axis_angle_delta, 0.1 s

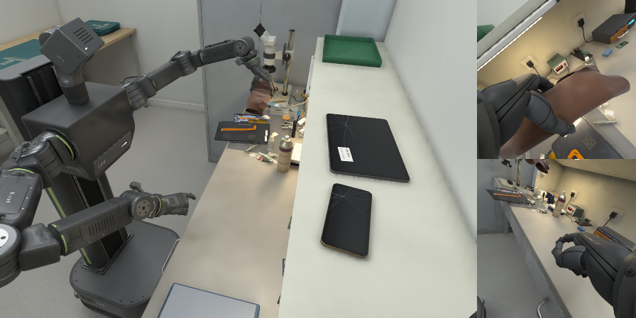R 400 -69 823, -13 38 -92, 74 66 16, 0, tips 28 65 79, 24 92 102, 5 34 53, -8 32 49, -18 31 46. L 518 466 992, -1 -17 -99, -100 3 1, 64, tips 15 2 104, 17 -79 105, 3 -72 105, -11 -72 102, -23 -85 88. Base. Camera 775 -613 1525, -25 75 -62, 95 32 1

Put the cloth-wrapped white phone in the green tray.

right position: 0.0 0.0 0.0; rotation: 0.45 -0.06 0.89 0.1; thumb: 0.0 0.0 0.0; index: 0.0 0.0 0.0; middle: 0.0 0.0 0.1; ring: 0.0 0.0 0.0; little: 0.0 0.0 0.0
left position: -0.1 -0.2 0.2; rotation: 0.54 -0.09 -0.84 0.2; gripper: 4.9; thumb: -0.1 -1.8 0.1; index: 0.0 1.3 0.1; middle: 0.0 0.1 0.0; ring: 0.0 0.3 0.0; little: 0.0 0.0 0.0
base: 0.0 0.0 0.0
